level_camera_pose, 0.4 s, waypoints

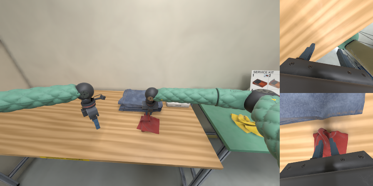R 69 579 596, -4 98 20, 100 3 3, 22. L -259 491 424, 8 99 -11, 59 -14 -79, 73. Base. Head 3 33. Camera 1454, 0 55 83, 100 0 0
R517645399496598520600503503022 L435623356508599489559486421073 B500500500 E500500

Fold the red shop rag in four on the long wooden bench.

R520642393486598513599514499018 L455629365518597486572478434059
